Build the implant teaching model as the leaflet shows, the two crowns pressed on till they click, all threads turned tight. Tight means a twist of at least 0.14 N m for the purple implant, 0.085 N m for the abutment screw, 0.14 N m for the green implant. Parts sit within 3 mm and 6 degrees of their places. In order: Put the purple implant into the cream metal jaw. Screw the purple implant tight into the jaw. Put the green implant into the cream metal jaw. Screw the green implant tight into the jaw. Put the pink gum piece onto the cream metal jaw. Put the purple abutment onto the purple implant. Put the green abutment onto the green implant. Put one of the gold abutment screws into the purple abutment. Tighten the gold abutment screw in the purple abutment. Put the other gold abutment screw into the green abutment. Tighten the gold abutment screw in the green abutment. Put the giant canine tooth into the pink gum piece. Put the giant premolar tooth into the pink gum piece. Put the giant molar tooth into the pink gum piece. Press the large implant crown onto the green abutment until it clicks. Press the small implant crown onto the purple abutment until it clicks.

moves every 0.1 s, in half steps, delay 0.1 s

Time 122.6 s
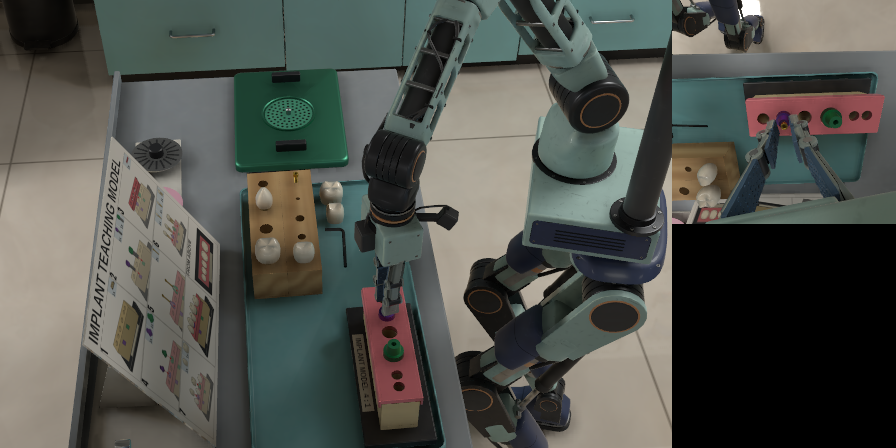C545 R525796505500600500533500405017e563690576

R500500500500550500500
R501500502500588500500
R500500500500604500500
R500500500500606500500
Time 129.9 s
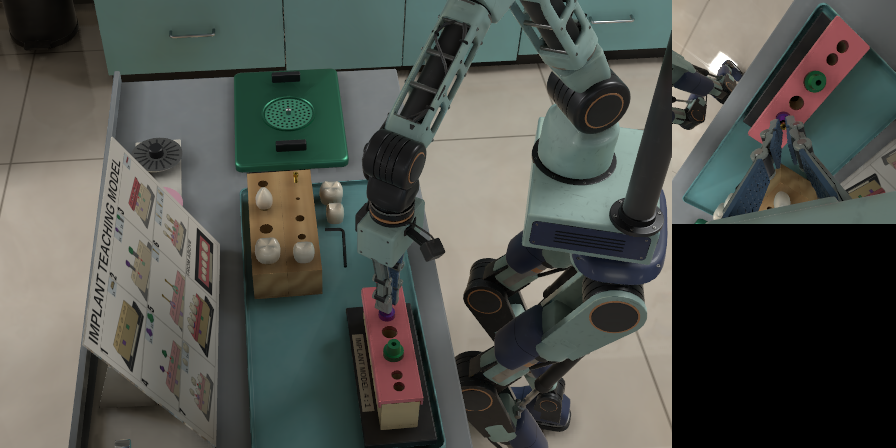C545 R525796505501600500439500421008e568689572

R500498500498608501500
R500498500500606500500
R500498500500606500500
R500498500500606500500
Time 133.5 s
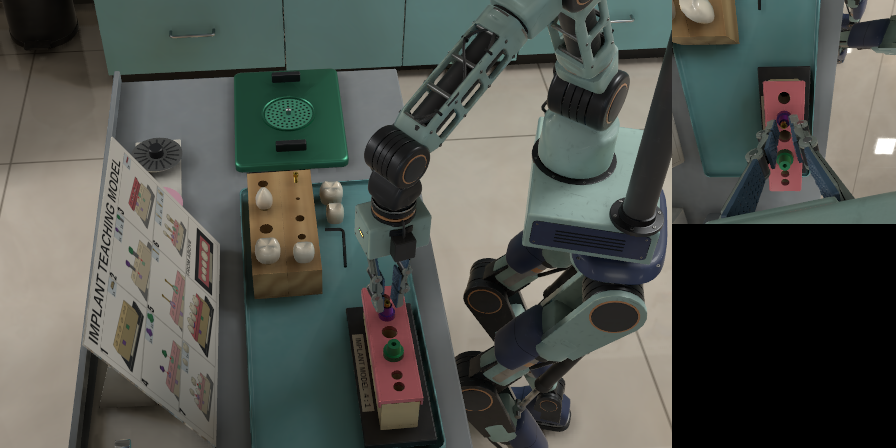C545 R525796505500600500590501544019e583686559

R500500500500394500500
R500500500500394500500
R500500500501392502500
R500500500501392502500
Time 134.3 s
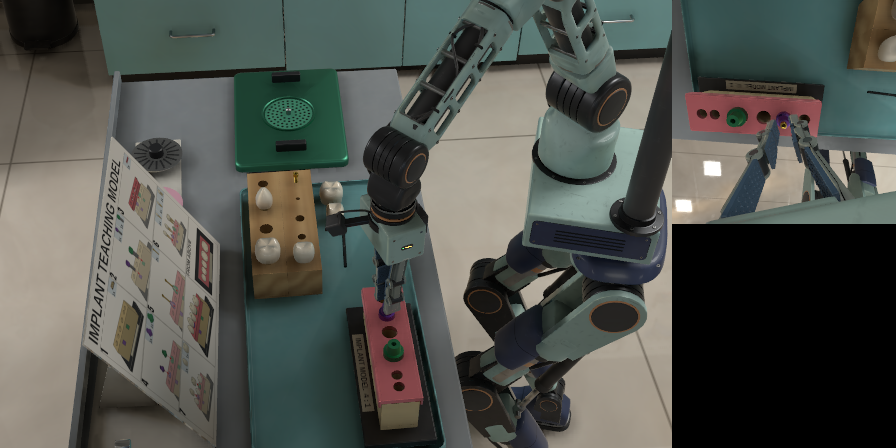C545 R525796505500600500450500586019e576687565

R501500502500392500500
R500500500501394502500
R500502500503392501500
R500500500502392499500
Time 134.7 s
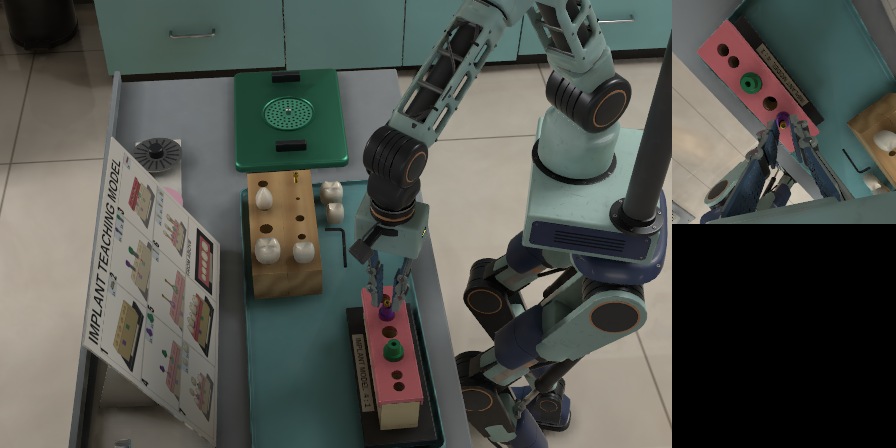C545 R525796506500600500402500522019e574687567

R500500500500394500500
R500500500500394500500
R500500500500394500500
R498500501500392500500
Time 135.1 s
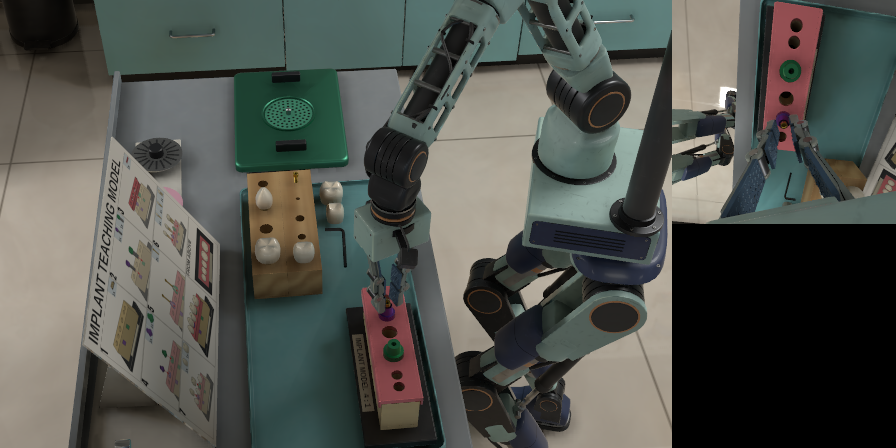C545 R525796505500600500417500443019e570688570

R501500502501392502500
R500500500501394502500
R500500500502392499500
R500502500502400499500
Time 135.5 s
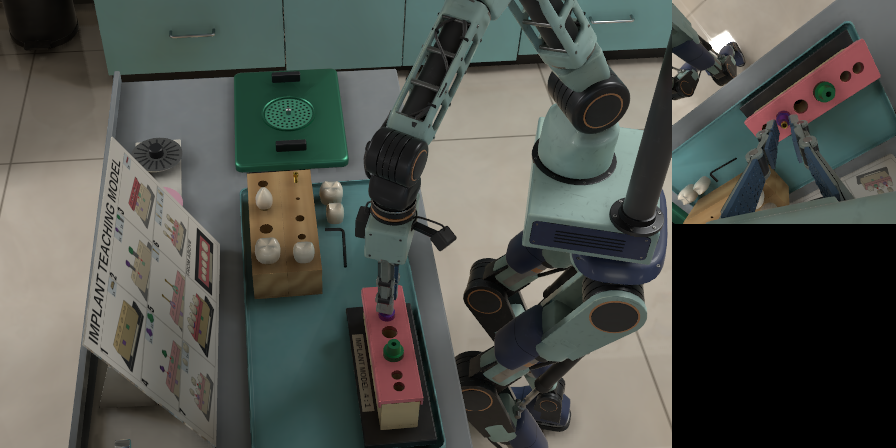C545 R525796505500600500485500401019e566689574

R500502500500438500500
hold
R500500500500498500500
hold
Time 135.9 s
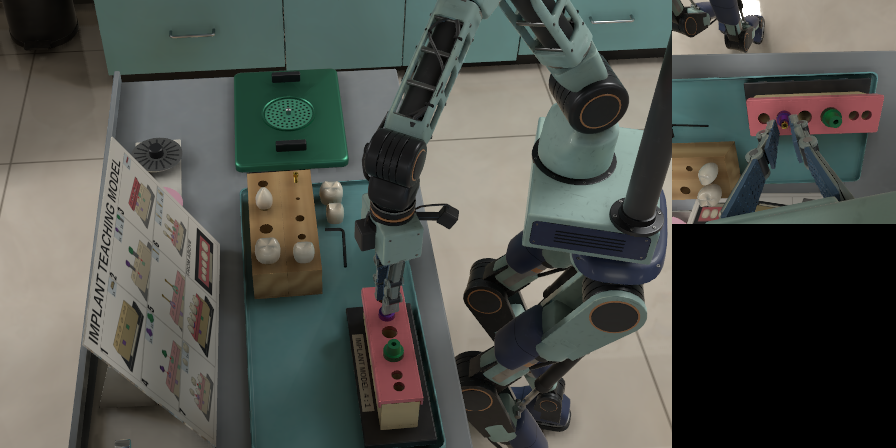C545 R525796506500600500533500406019e563690576

hold
hold
R500502500
R500504500
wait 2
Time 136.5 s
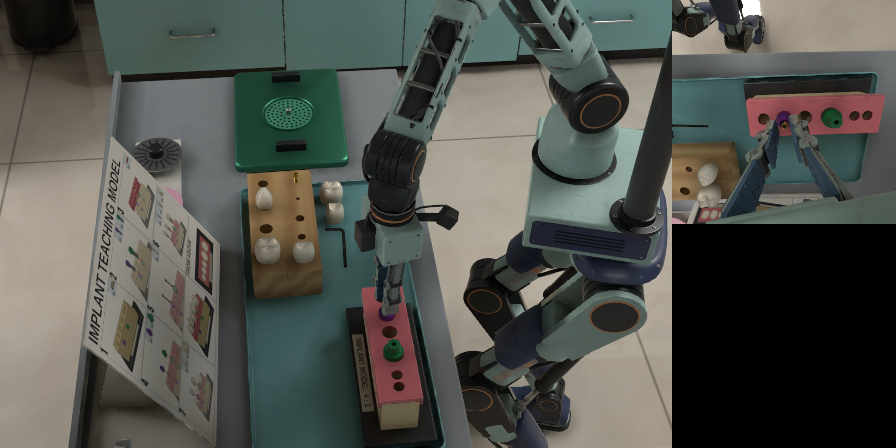C545 R525796506500600500532500405019e563691576

hold
R500500500500502500481
R500500500500512500500
R502500499500548500500
R501500502500586500500
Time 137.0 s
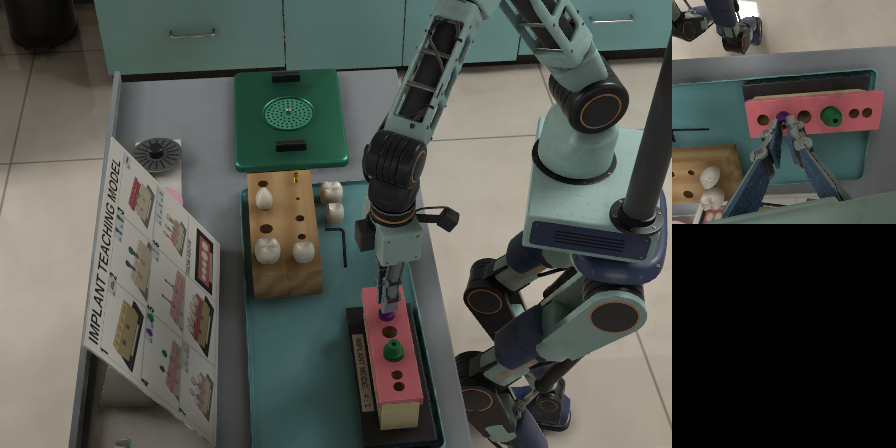C545 R525796505500600500524500403009e563690576

R500500500500604500500
R500498500500606500500
R500498500498608501500
R500498500498608501500
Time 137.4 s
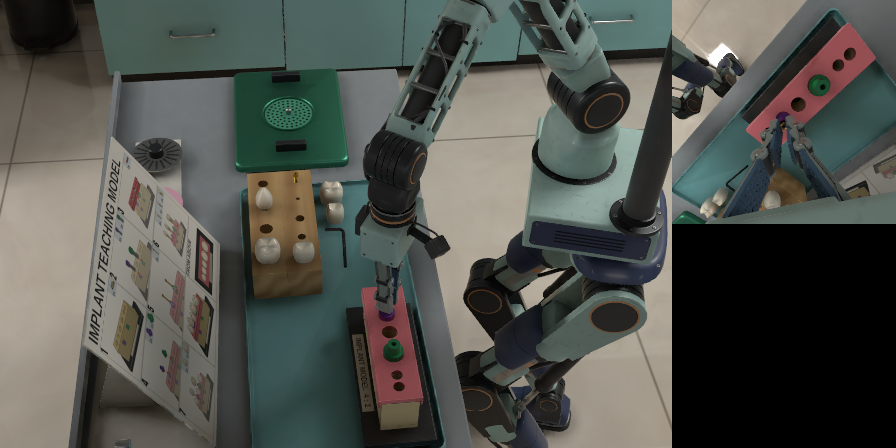C545 R525796505500600500448500414008e567689573

R500498500500608500500
R500498500500608500500
R500498500498608501500
R500498500498606501500
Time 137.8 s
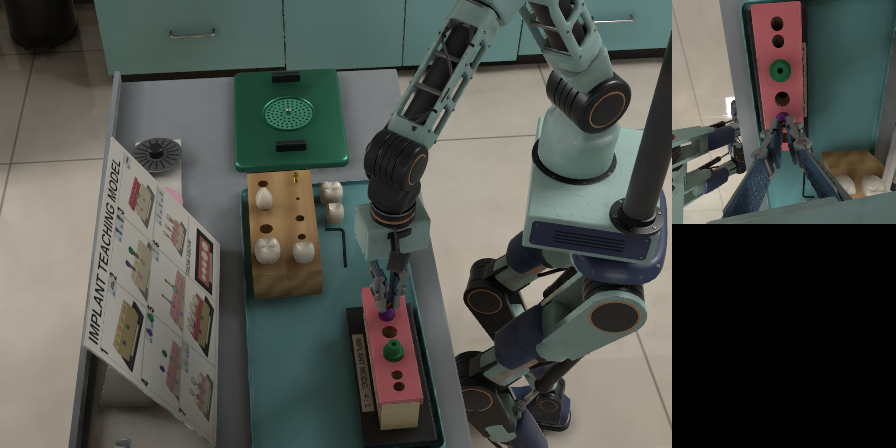C545 R525796505500600500402500480008e571688569

R500498500500608500500
R500498500500606500500e521496482
R500498500498608501500
R500498500498608501500
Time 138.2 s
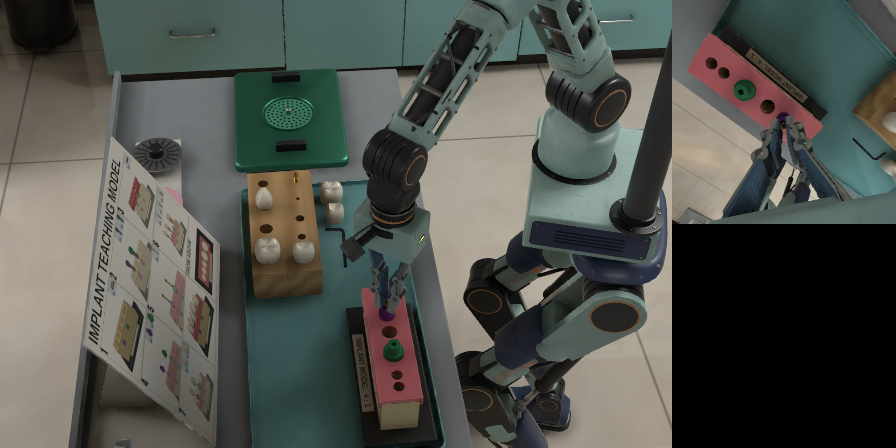C545 R525796505500600500419500558008e575687566

R500498500500606500500
R500498500500608500500
R500498500498608501500
R500498500498608501500
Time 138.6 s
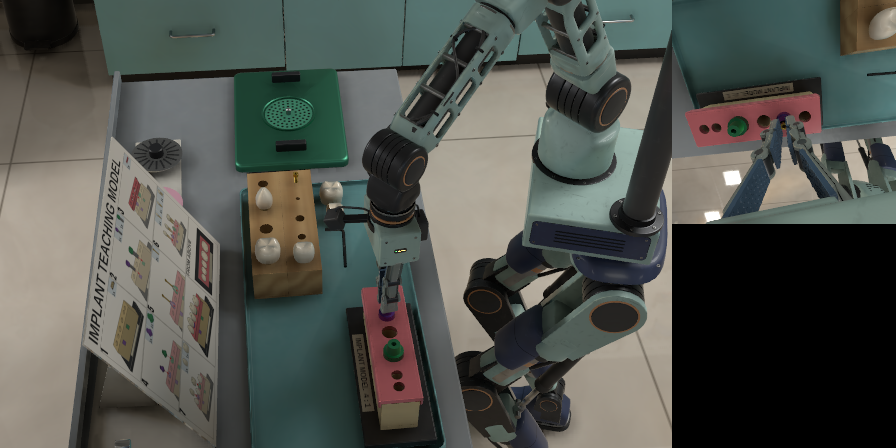C545 R525796505500600500488500599008e578687563

R500498500500608500500
R500498500500608500500
R500498500498608501500
R500498500498606501500
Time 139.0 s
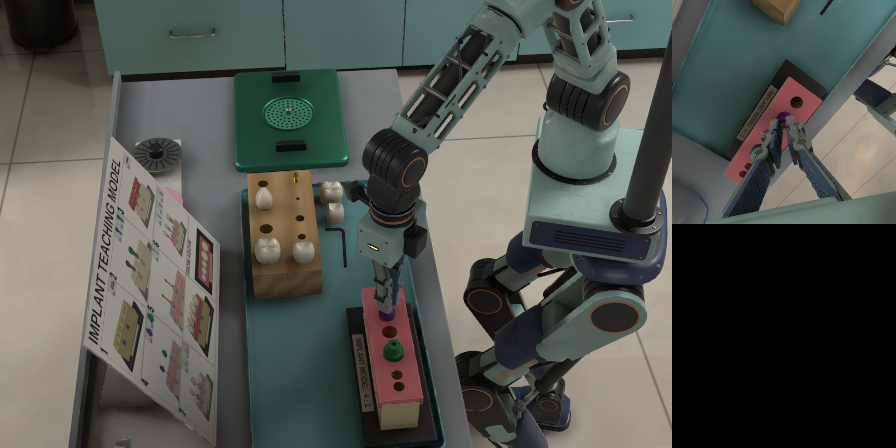C545 R525797505501600500565499576008e581687560

R500498500498606501500
R500496500498608501500
R500496500498606501500
R500496500500598500500
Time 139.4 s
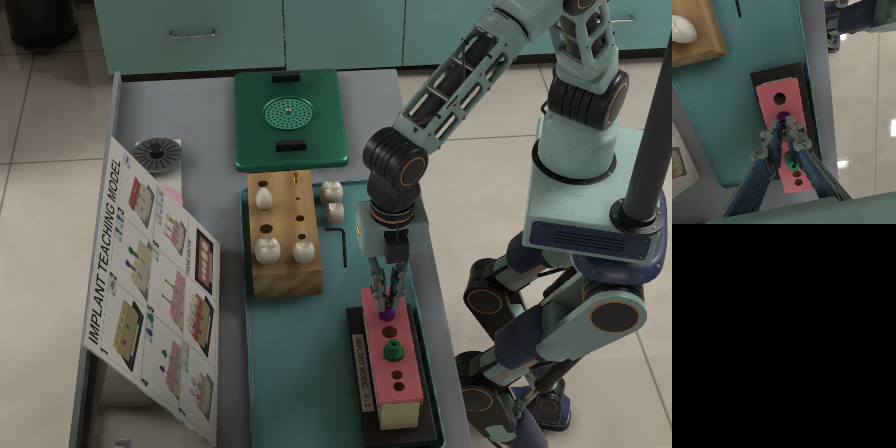C545 R525797505500600500600500505008e584687558

R500496500500560500500
R500496500500520500500
hold
hold
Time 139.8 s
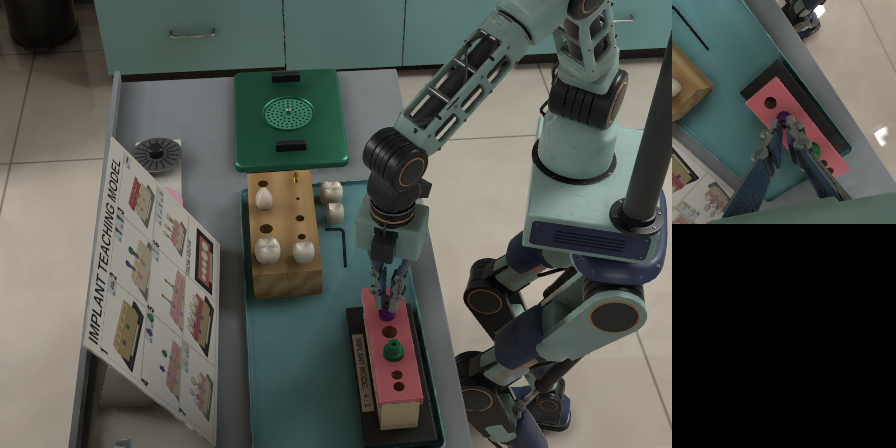C545 R525797505500600500595500469008e585687556

hold
hold
R500494500
hold
R500492500
hold
hold
R500500500
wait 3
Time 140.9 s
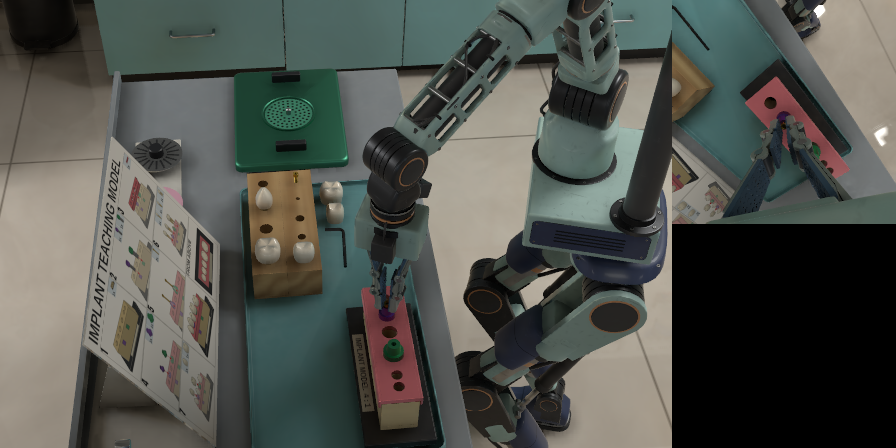C545 R525797505500600500595500469008e585687556

R500496500500498500510
R500494500500488500500
R500494500501452502500
R501496502501414502500
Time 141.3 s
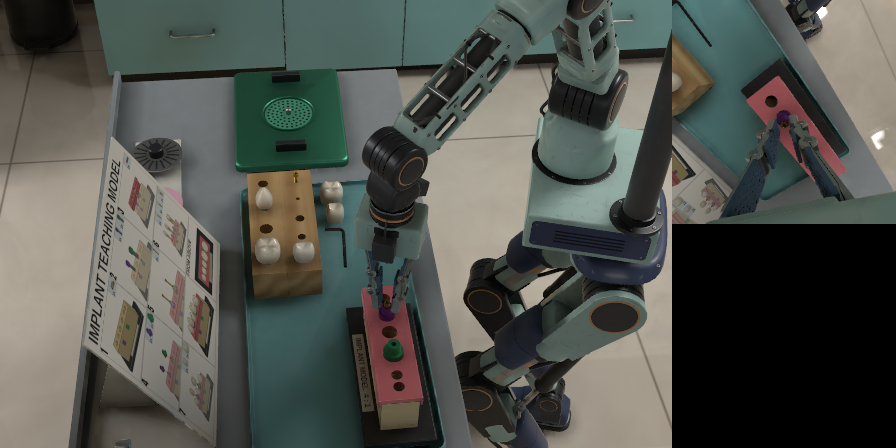C545 R525796505500600500597500477019e585687556

R501502502500396500500
R501502502500394500500
R500500500500392500500
R500500500502392499500
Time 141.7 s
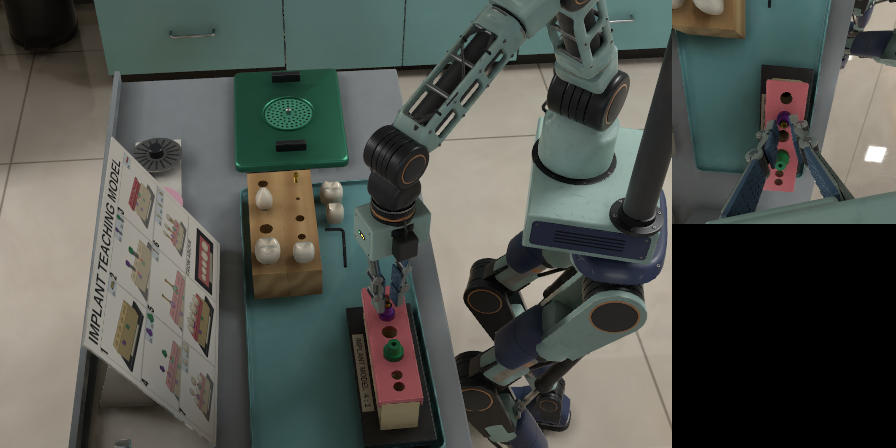C545 R525796505500600500585500552019e583686559

R500500500503392501500
R500500500500392500500
R501500502500392500500
R500500500500394500500
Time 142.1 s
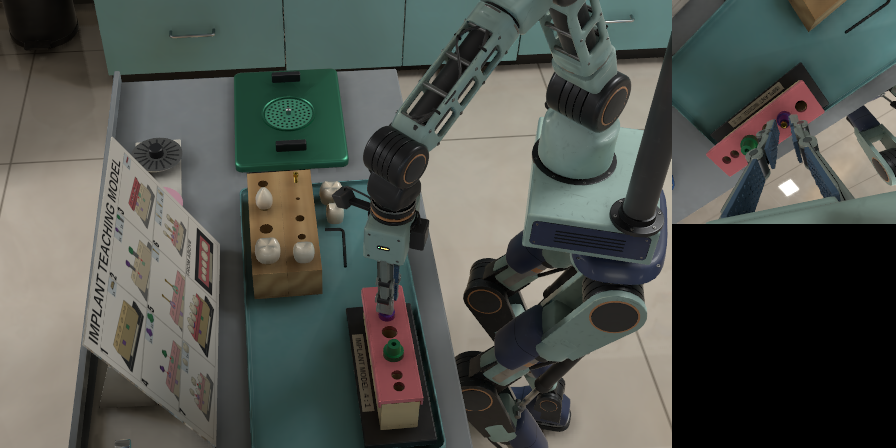C545 R525796505500600500519500598019e579686562

R500500500500392500500
R500500500501394502500
R500500500501394502500
R500500500502394499500
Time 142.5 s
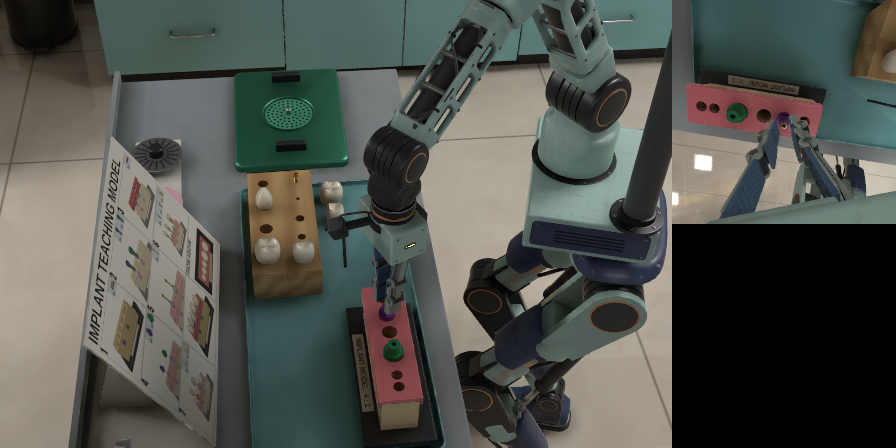C545 R525796505500600500442500581019e577687565

R500500500502392499500
R500502500500392500500
R501500502500394500500
R500500500501394502500
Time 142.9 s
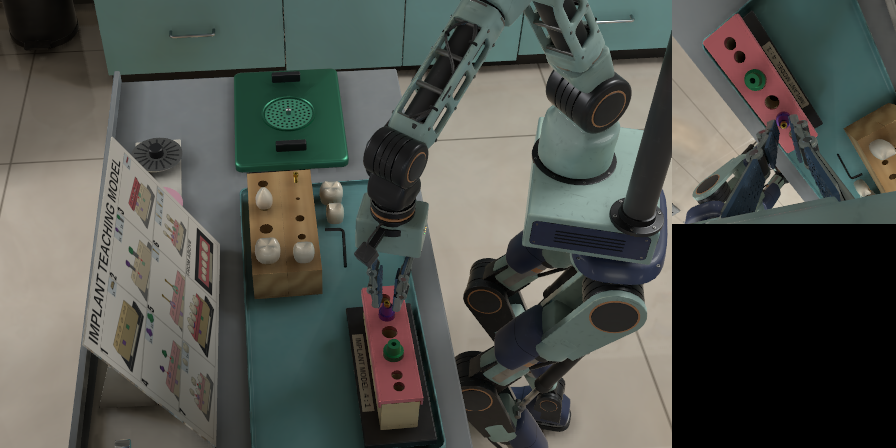C545 R525796505500600500401500512019e573687568

R500500500501394502500
R500500500502394499500
R498500501502394499500
R500502500500392500500
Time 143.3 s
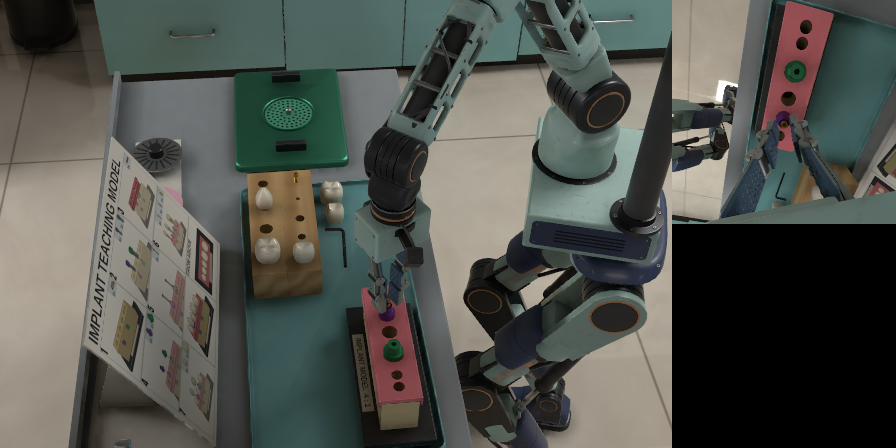C545 R525796505500600500423500436019e569688571

R502500499500392500500e488504512
R500500500500402500500
R500500500500438500500
R498500501500480500500
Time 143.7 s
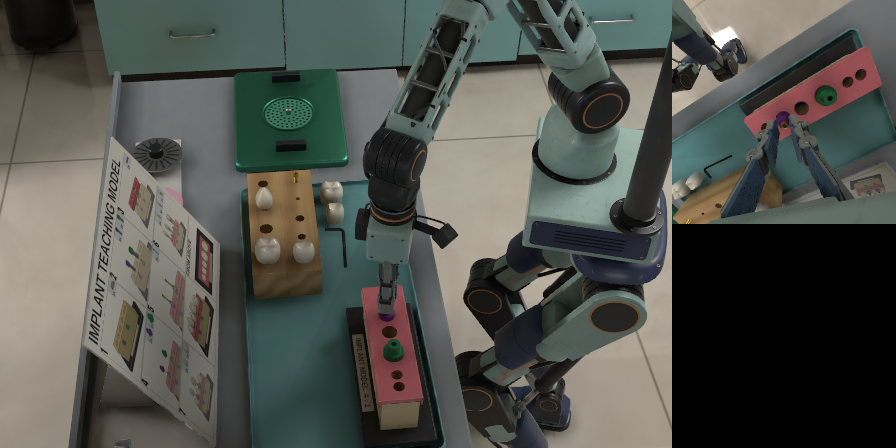C545 R525796505500600500488500401019e566689574

R502500499
hold
R500500500500500500481
hold
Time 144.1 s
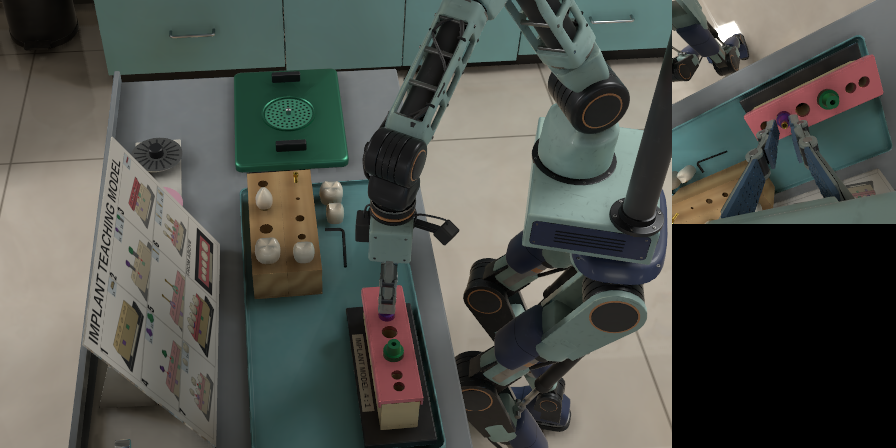C545 R525796506500600500492500400019e566689575

hold
hold
hold
hold
